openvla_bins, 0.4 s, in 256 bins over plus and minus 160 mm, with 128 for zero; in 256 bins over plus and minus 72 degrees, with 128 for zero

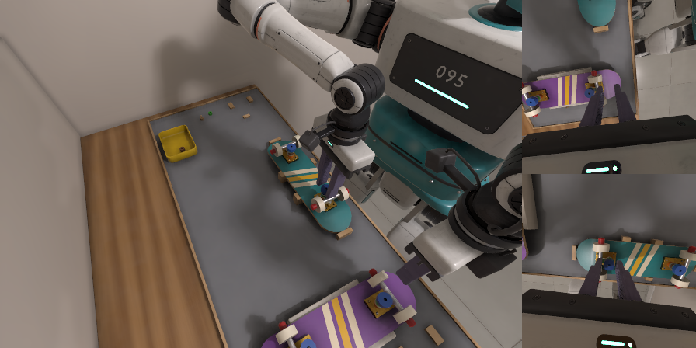R 153 29 597, 2 61 79, -40 -72 57, 29. L 255 162 430, 2 61 79, 90 -36 25, 23. Base. Camera 588, -2 -61 -79

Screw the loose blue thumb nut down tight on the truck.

128 129 129 127 94 84 1 128 128 128 128 128 128 47 128 128 128
